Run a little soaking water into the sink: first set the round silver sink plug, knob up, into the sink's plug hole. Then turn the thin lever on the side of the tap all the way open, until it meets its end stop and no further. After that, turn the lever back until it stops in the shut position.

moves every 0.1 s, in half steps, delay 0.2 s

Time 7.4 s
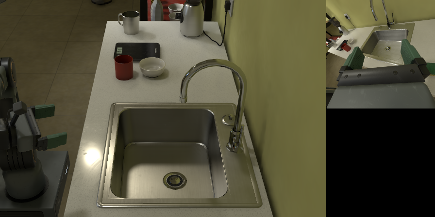C537 R435666454586515548546519413094e376665514

hold
R500494500
R500482500e500482500
R500468500e500464500
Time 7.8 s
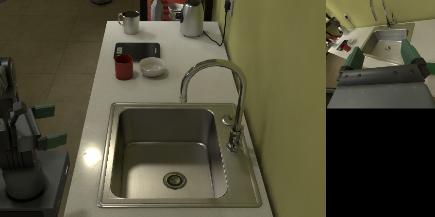C537 R435666454586515548546519413094e376665514

R500454500e500456500
R500448500e500458500
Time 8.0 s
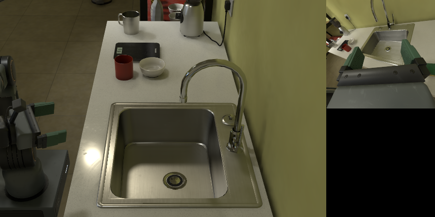C537 R435663454586515548546519413094e376664514

R500452500e500460500
R500460500e500460500
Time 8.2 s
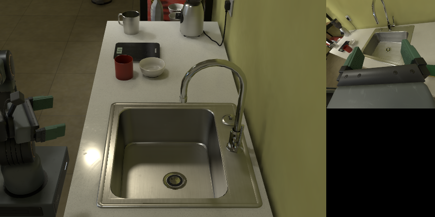C537 R435658454586515548546519413094e376659514

R500462500e500460500
R500464500e500460500
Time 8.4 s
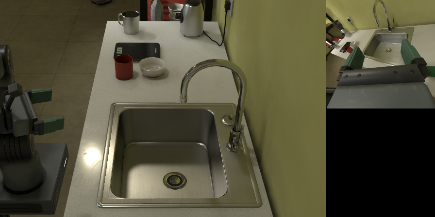C537 R435652454586515548546519413094e376654514

R500474500e500462502
hold
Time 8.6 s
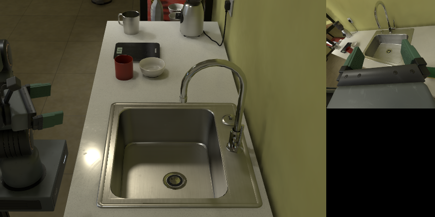C537 R435648454586515548546519413094e376650514

hold
hold
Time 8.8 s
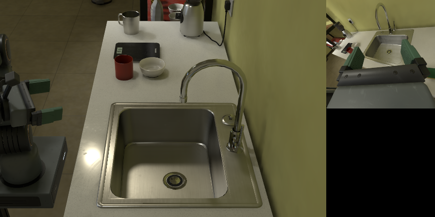C537 R435646454586515548546518413094e376645514

hold
hold
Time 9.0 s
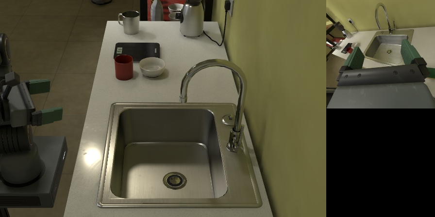C537 R435646454586515548546519413094e376645514

R509506509500500502466
R521514520498500502500
R537526536497502504500
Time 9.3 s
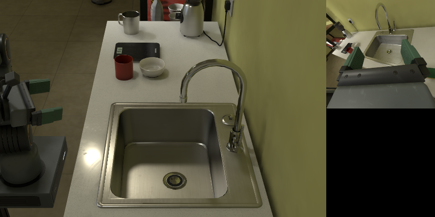C537 R435646454586515548546519413094e376645514

R551538552495502509500
R556544564493502511500
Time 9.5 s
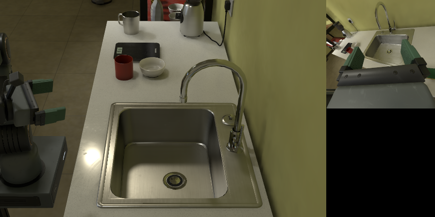C537 R437648456586516548546519413093e375645515

R561548567493502511500
R561550569495502509500
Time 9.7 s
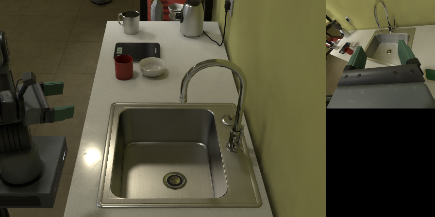C537 R443652462586519547544518412075e373646519

R561552569495502507500
R559550569495504507500
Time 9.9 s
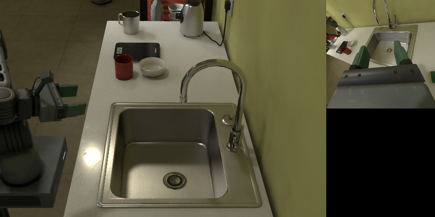C537 R449657470585524546543518412060e369647523

R559550569495504507500
R559550571495502507500
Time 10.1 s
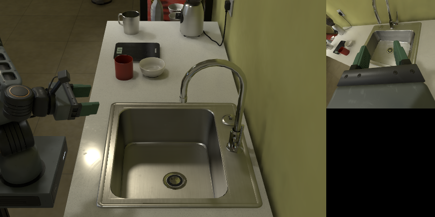C537 R456663477585527545542517411060e365648525

R559550571497502504500
R557548572497504504500
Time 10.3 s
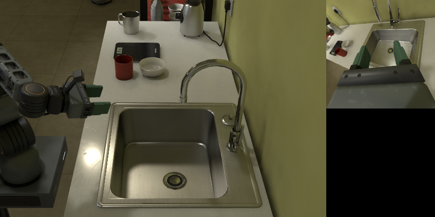C537 R463668485585530544541516410060e361648524

R557546572497504504500
R557546572497506504500
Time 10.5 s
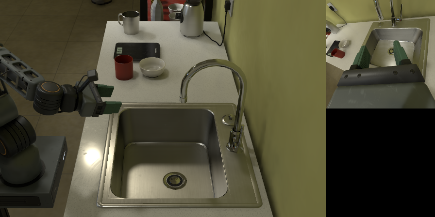C537 R469674493585532543540515410060e358648521

R559548573497506504500
R559544573497506504500
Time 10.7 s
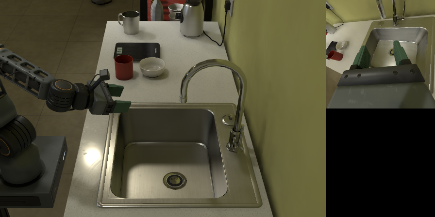C537 R476679501585534541538515409060e357648517

R561542573497508504500
R561540573495510505500
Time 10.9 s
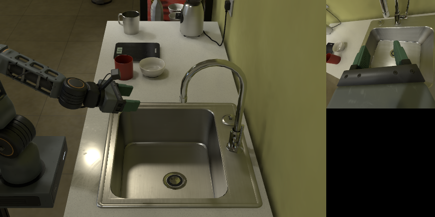C537 R482684510585536538536514408060e359647512

R563540573495510507500
R567540572495510507500
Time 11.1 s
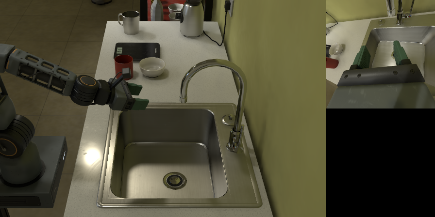C537 R489688518585538536533513407060e365646509

R571538568495512507500
R572536564495514509500
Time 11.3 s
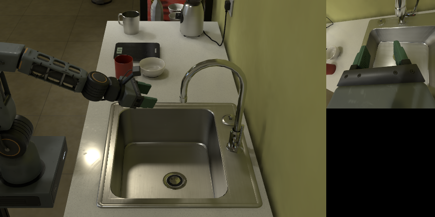C537 R496693526586541531529512405060e372645507

R578534561495514509500
R585530554495514507500
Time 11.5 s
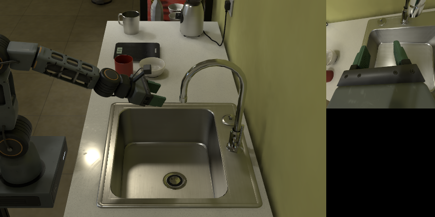C537 R503697534586544527525510404060e382645508

R588530548493516509500
R592530541493516509500
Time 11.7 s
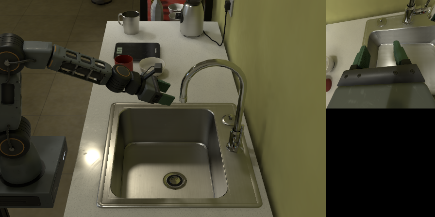C537 R511701541586547521519509402060e392646511

R595532537493516509500
R596534528495516511500
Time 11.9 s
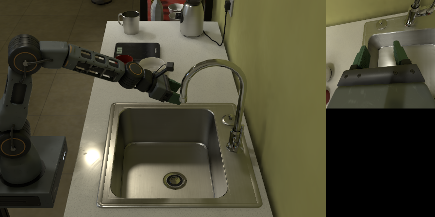C537 R521705546585550515513507401060e402649515

R598536524495516511500
R596538514495514511500
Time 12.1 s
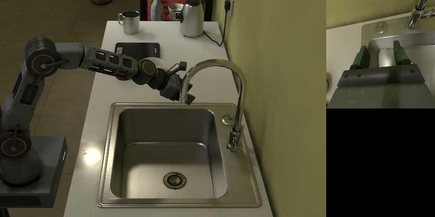C537 R531708550584553508507504400060e412654520

R589540505497512510500
R568536500497510508500
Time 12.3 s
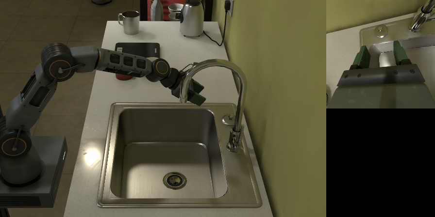C537 R541713553582557502501503400060e423662524

R546526496499506504500
R526514497500504502500
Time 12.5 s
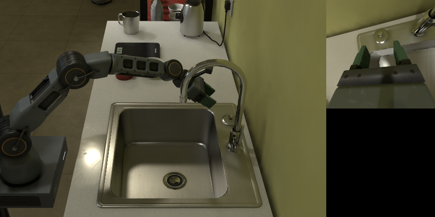C537 R551717554579561497496501400060e432672527

R512508497
hold
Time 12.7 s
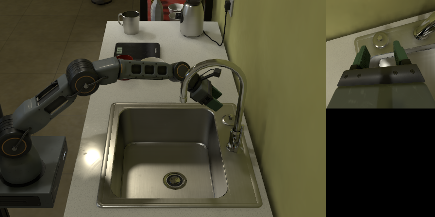C537 R556720554578563495493500400060e438678528

R502500500
hold
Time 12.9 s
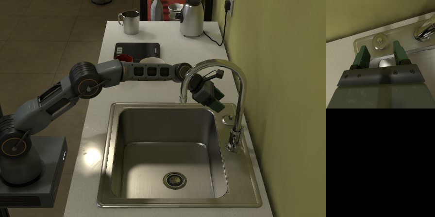C537 R558721554577563494492500400060e439680529

hold
R512508502500498496480
R527518505499494492500
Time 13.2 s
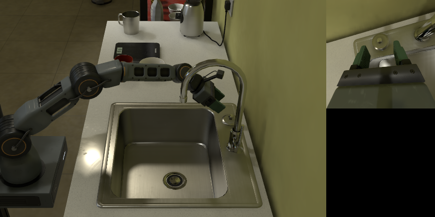C537 R558721554578563494492500400060e439681529

R543534505499492492500
R551542504499492492500
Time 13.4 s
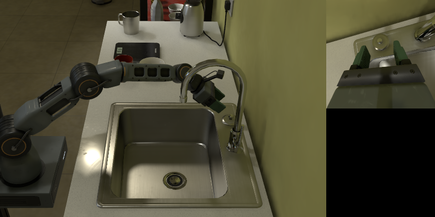C537 R559722554578562495493500400060e440682529

R547544502499496494500
R536536500
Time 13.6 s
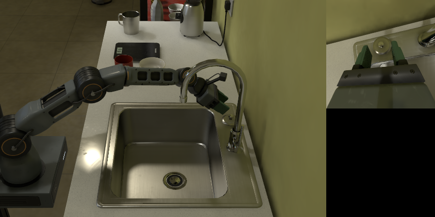C537 R563725555580560497496500400047e443687529

R520522500
R510512499
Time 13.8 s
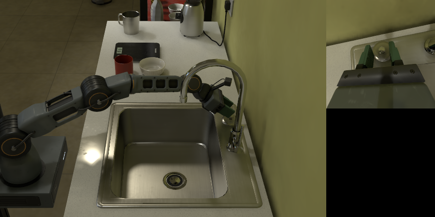C537 R568731555582558498498499400040e447696530

R502504500
hold
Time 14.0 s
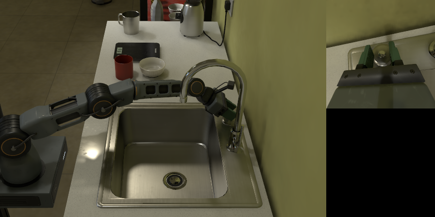C537 R571733555582558498498500400040e449703530

hold
hold
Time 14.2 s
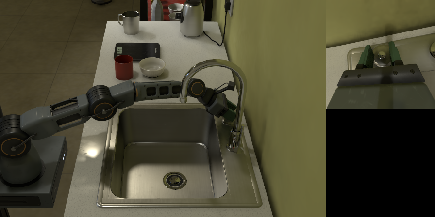C537 R571734555582557498498500400040e449704530

R500498500500500500460
hold
R500500500
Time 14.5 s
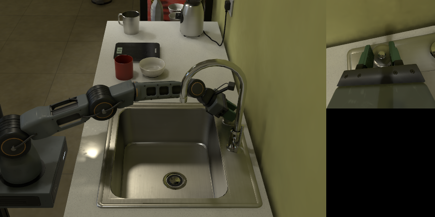C537 R571734555582557498498500400040e449704530

hold
hold
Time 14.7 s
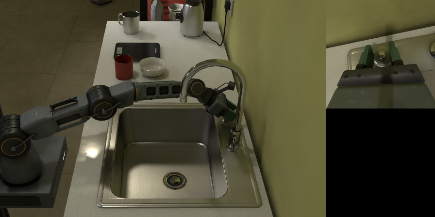C537 R571734555582557498498500400037e449704530

hold
hold
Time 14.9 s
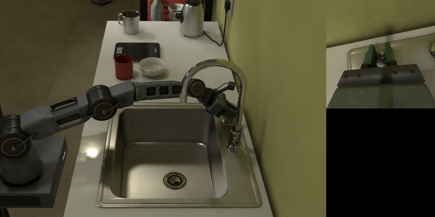C537 R571734555582557498498500400020e449704530

hold
R498496498502502500500
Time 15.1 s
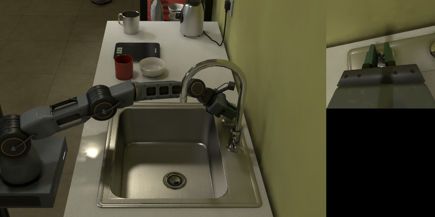C537 R571734555582557498498500400019e449704530

R492486497502506498500
R477472491500514498500
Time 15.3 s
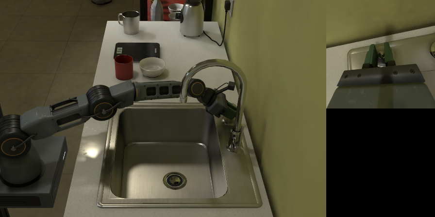C537 R571734555582557498498500400019e449704530

R455464481500524500500
R434466470500530502500
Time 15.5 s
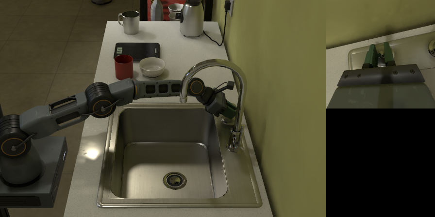C537 R570732554582557496494500400019e449701530

R414476458500534502500
R405496449498534502500
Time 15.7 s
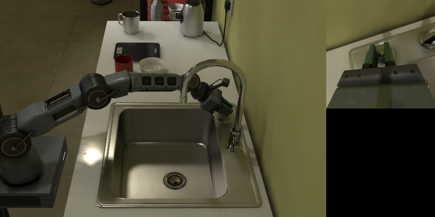C537 R564728552581557488484501401019e445692530

R407516447498532502500
R413538446500530502500
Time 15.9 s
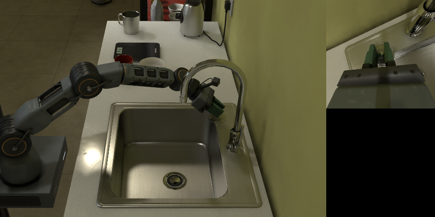C537 R555726547579557478472501404019e439681530

R421556447500528502500
R429570448498526502500
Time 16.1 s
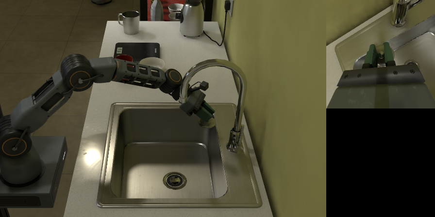C537 R545728541576557469462500408019e433673528

R438576453498524502500
R444582455498522502500
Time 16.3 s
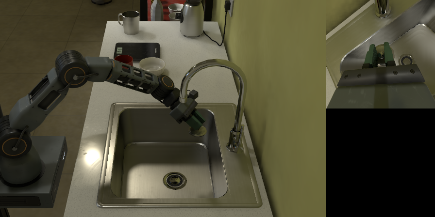C537 R536735535572557461453500412019e429669527

R450586456500520502500
R457590459500518500500
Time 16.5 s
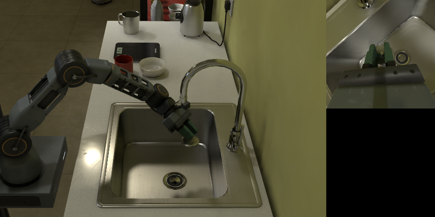C537 R530743530568558455445500416019e429668527

R464590466500518500500
R474580473500514500500
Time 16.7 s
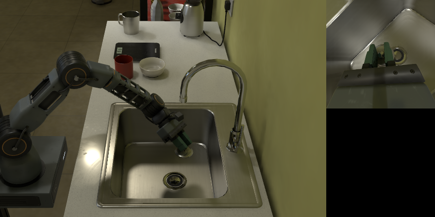C537 R525753525565558450439500421019e430669527

R486560482500510500500
R491538489500506500500
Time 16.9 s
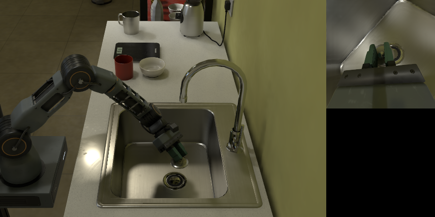C537 R521763522561558446434500425019e433673528

R495518495
R500508498
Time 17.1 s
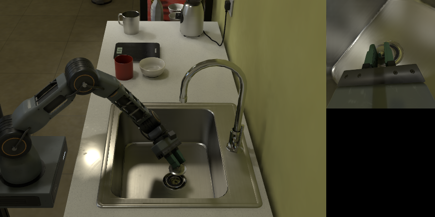C537 R520769520560558444432500427019e436676528

hold
R500500500
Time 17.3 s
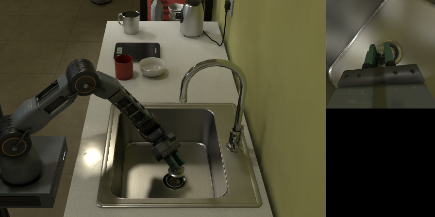C537 R520770520560558444432500427019e437677528

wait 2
R497506492
R494512485
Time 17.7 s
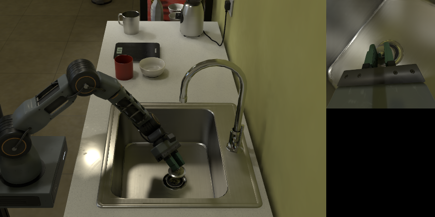C537 R520771520560558444432500427019e437677528

R491520477
R491524477
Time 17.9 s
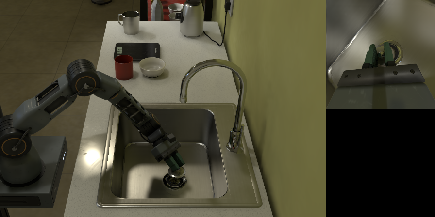C537 R519771519560558444432500427019e437677528

R494522485
R497518492
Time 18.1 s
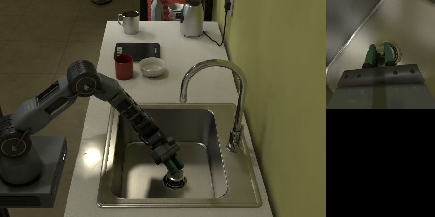C537 R519773517560558444432500427019e438678527

R500514498
R500510500500502500500
